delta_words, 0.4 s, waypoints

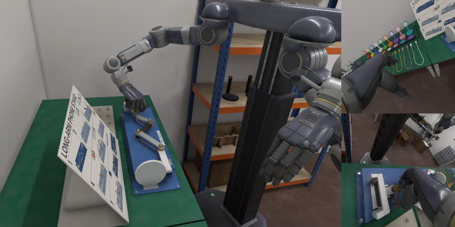R -130 538 1019, 0 100 0, 90 0 -43, 15, tips 17 26 107, 17 68 108, 7 44 74, -10 42 64, -22 40 57. L 270 334 421, 0 100 0, 87 0 50, 96, tips 15 12 123, 21 -106 124, 4 -106 125, -13 -107 122, -28 -104 102. Base. Camera 613, 3 47 88, 100 -6 0

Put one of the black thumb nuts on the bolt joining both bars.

R up 16 close 1t500500500i500500500m500500500r500499501l501500501 L right 0 B500500500
